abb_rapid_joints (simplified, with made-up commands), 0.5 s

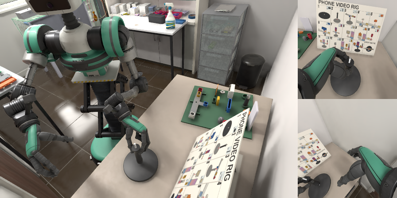R joints 62 11 -46 85 42 -61 65, 608 107 241, 0 70 -71, 100 0 0, 96, tips 15 -12 123, 21 106 124, 4 106 125, -13 107 122, -28 104 102. L joints 8 12 -3 121 -27 -85 100, 520 325 118, 67 -6 -74, -9 -100 0, 18, tips 16 -30 124, 24 -62 125, 6 -64 125, -10 -43 56, -22 -41 51. Torso joints 267. Base. Camera 869 475 721, -72 -14 -68, -7 99 -12
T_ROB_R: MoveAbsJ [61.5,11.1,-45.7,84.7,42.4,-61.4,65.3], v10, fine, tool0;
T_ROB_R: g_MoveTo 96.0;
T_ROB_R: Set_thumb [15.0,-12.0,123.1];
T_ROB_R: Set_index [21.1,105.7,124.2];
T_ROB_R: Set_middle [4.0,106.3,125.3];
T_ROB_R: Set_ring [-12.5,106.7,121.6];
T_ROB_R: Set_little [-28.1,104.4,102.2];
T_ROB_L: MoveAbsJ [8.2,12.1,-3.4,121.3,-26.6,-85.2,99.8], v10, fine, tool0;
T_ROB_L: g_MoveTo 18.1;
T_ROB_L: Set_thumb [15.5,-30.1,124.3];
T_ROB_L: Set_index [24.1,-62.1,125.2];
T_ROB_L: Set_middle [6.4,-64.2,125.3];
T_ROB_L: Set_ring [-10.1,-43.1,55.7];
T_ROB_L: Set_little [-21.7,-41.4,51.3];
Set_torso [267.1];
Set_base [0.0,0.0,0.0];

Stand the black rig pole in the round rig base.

T_ROB_L: MoveAbsJ [7.0,11.8,-3.5,120.6,-26.8,-83.8,100.4], v30, fine, tool0;
T_ROB_L: g_MoveTo 3.1;
T_ROB_L: Set_thumb [17.1,-47.3,119.0];
T_ROB_L: Set_index [22.8,-55.0,123.2];
T_ROB_L: Set_middle [6.0,-55.0,121.6];
T_ROB_L: Set_ring [-10.2,-43.5,55.4];
T_ROB_L: Set_little [-21.3,-41.3,51.4];
